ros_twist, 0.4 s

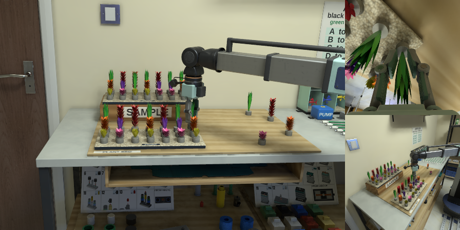R 628 -490 73, 0 0 -100, -70 -71 0, 24. Base. Camera 836 690 445, -11 -95 -29, -99 11 3

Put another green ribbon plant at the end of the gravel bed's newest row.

twist: {linear: {x: 0.000, y: 0.000, z: -0.023}, angular: {x: 0.00, y: 0.00, z: 0.00}}
gripper: {position: 0.018}
cmd_vel: {linear: {x: 0.000, y: 0.000}, angular: {z: 0.000}}
